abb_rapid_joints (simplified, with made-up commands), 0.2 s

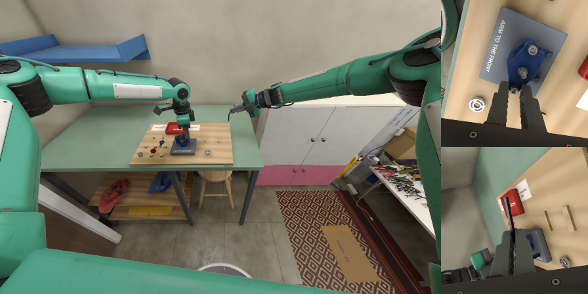R joints 117 11 -146 71 -141 -38 -14, 761 20 178, 21 84 -50, -11 -48 -87, 4. L joints 112 36 -120 90 108 -73 155, 647 222 103, 0 0 -100, 95 31 0, 15. Torso joints 581. Camera 138 10 535, 71 8 -70, 11 -99 0
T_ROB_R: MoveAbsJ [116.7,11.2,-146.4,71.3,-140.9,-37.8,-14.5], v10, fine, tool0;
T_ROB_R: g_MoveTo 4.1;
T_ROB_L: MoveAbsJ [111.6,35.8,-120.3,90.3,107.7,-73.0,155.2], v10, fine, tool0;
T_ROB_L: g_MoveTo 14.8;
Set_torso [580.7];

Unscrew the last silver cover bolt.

T_ROB_R: MoveAbsJ [116.5,11.2,-146.3,71.3,-140.9,-37.8,-14.6], v10, fine, tool0;
T_ROB_R: g_MoveTo 0.0;
T_ROB_L: MoveAbsJ [109.9,36.5,-117.9,90.1,106.3,-74.5,127.2], v50, fine, tool0;
T_ROB_L: g_MoveTo 15.9;
Set_torso [582.1];
